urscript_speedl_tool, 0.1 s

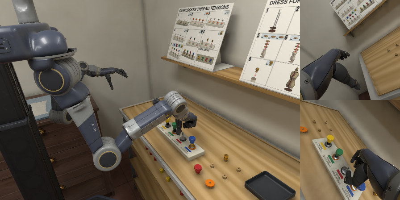R 108 511 765, -5 100 6, 57 -2 82, 17, tips 17 25 106, 17 70 108, 7 43 74, -10 40 66, -21 39 60. L -231 388 1187, 45 87 21, -78 50 -37, 96, tips 15 12 123, 21 -106 124, 4 -106 125, -13 -107 122, -28 -104 102. Base. Camera 589, -3 41 91, 100 8 0

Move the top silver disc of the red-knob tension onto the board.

speedl(in_tool([-0.008, -0.002, 0.090, 0.00, 0.00, 0.00]), a=5) # right
rq_move(210) # right
set_thumb([0.000, 0.000, 0.000]) # right
set_index([0.000, 0.000, 0.000]) # right
set_middle([0.000, 0.000, 0.000]) # right
set_ring([0.000, 0.000, 0.000]) # right
set_little([0.000, 0.000, 0.000]) # right
speedl(in_tool([0.000, 0.000, 0.000, 0.00, 0.00, 0.00]), a=5) # left
rq_move(0) # left
set_thumb([0.000, 0.000, 0.000]) # left
set_index([0.000, 0.000, 0.000]) # left
set_middle([0.000, 0.000, 0.000]) # left
set_ring([0.000, 0.000, 0.000]) # left
set_little([0.000, 0.000, 0.000]) # left
set_base([0.000, 0.000, 0.00])
